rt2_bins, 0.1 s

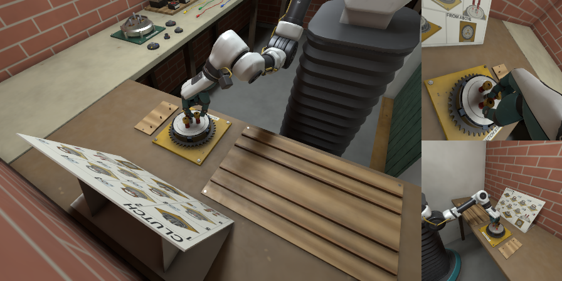R 519 -345 90, 0 0 -100, 55 -83 0, 9, tips 15 31 124, 15 65 126, 6 45 63, -10 43 56, -22 42 51. Base. Camera 917 -17 558, -53 -38 -76, -52 85 -6

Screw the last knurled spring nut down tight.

0 128 128 128 128 128 162 224 128 127 128 128 128 128 128 128 128 128 128 128 128 128 128 128 128 128
